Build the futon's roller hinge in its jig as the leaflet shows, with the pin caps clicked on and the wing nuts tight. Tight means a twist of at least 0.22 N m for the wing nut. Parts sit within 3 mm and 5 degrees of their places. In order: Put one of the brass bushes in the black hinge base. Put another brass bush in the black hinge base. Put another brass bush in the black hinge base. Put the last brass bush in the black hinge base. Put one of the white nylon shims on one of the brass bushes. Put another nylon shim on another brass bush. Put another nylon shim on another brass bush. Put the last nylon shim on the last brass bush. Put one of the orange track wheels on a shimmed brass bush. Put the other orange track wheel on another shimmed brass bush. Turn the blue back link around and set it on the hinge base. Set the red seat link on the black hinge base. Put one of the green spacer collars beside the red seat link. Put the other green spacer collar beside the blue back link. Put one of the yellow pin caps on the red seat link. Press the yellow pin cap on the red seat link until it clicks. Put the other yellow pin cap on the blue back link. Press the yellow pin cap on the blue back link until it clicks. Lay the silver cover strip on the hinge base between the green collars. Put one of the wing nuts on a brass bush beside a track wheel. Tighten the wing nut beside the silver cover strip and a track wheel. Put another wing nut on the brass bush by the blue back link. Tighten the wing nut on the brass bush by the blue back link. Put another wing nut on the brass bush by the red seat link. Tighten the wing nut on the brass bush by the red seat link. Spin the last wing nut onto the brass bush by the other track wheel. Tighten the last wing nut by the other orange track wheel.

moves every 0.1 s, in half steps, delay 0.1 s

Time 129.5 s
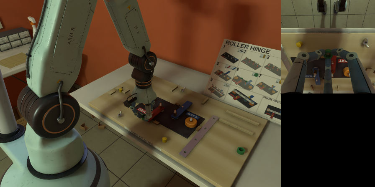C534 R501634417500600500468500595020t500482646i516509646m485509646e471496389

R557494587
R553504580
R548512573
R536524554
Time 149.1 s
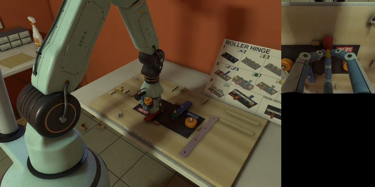C534 R506642430500600500468500595013t500485646i513507646m488507646e478504398

R500508500
R500508500
R500508500
R500508500
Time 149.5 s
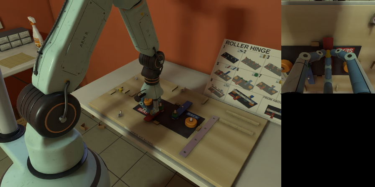C534 R506644430500600500468500595013t500485646i513507646m488507646e478505399

R500508500
hold
R500500500
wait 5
Ri489493494m511492493
Rt500505498i494496497m505496497
R500500500t500499500i501500500m499500500
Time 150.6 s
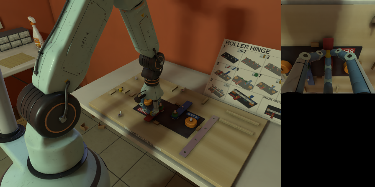C534 R506645430500600500468500595013t500485646i513507646m488507646e479505400

Rt500498500i502501500m498501500
Rt500496500i504502500m497502500
hold
hold
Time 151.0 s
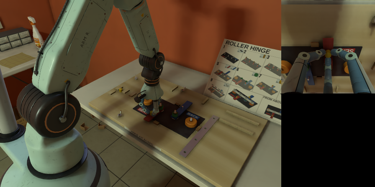C534 R506645430500600500468500595019t500482646i515509646m486508646e479505400

Rm498501500
Rt500499500i501501500m498501500
R500498500
Rt500499500
R500494500
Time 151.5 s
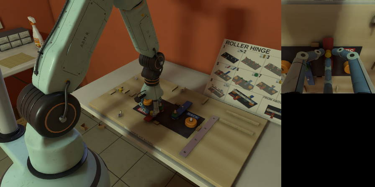C534 R506644430500600500468500595024t500480646i517510646m483510646e479505400

R500486500
R500484500
R500486500
R500490500
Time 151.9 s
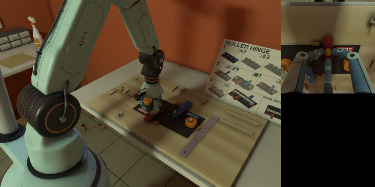C534 R506642430500600500468500595024t500480646i518510646m483510646e478504398

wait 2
Rt500501500m501500500
Rt500504500i496498500m504498500
hold
Rt500504500m504498500
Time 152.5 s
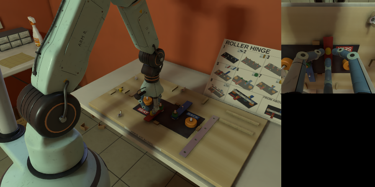C534 R506641430500600500468500595023t500481646i517510646m484510646e477503398

Rt500504500i496498500m504497500
Rt500504500i496498500m504498500
Rt500504500i496498500m504497500
Rt500504500i496497500m504497500
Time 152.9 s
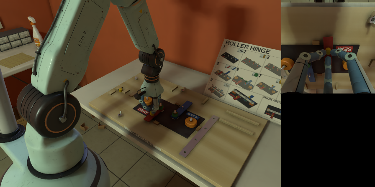C534 R506641430500600500468500595012t500486646i513507646m488507647e477503398

Rt500504500i496497500m504497500
Rt500504500i496497500m505498500
Rt500504500i496498500m505498500
Rt500505500i495498500m504498500
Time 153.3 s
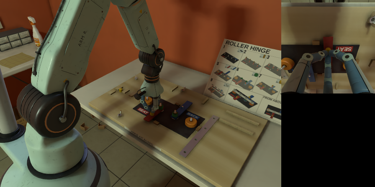C534 R506641430500600500468500595002t500491646i508505647m493504647e477503398

Rt500503499i496498498m505497498
Rt500505498i494496497m507496496
Ri493496496
Rt500505498m507496496
hold
R500504500
R500508500
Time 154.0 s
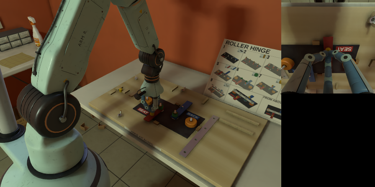C534 R506641430500600500468500595000t500493647i507504647m494504648e477503398

R500510500
R500514498
R500518498t500507496i491495495m510494494
R500522500
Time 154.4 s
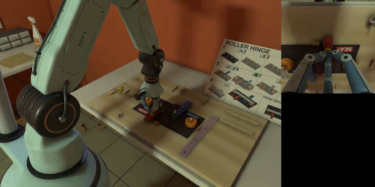C534 R506642430500600500468500595000t500493647i507504647m493504648e478503398

R500522498
hold
hold
R500508498t500507497m510494495
R500494500t500501498i496498497m504498497
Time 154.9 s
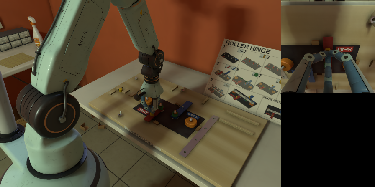C534 R506642430500600500468500595000t500493647i507504647m494504648e478504398

R494482507t500492500i505503499m494503499
R483476521t500486500i511507500m488507499
R464480546i511507500m488507500
R449486571
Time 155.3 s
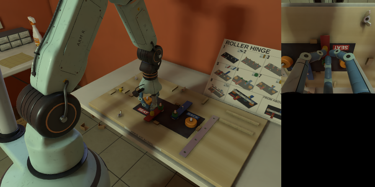C534 R502638435500600500468500595019t500481647i514508646m486508646e474502398

R438492583
R435496585
R435498585
R433500588
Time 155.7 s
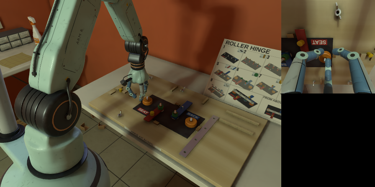C534 R490637451500600499468501595026t500479647i518511646m481511647e469503404

R433502586
R435504585
R435508585
R441512580
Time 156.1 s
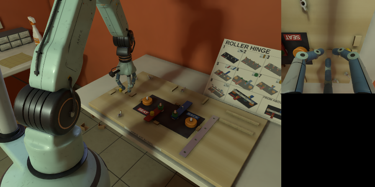C534 R476637470500600499468501595027t500479647i518511646m481511647e463508414

R452518566
R464522548
R478524526
R492522511
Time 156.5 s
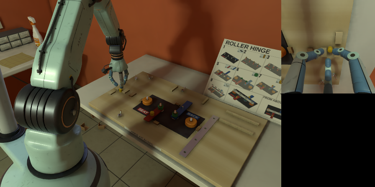C534 R466642483500600499468501595027t500479647i518511646m481511647e458516424

R500514502
hold
hold
hold
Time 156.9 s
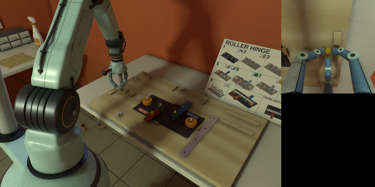C534 R466644483500600500468500595027t500479647i518511646m481511647e458517425

hold
R500512500
R500522500
R500522500
R500516500
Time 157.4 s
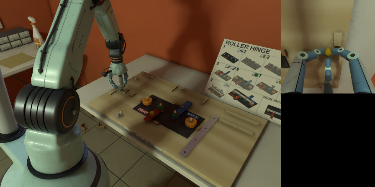C534 R466647483500600500468500595027t500479647i518511646m481511647e458519426

R500510498
hold
R500500500
hold
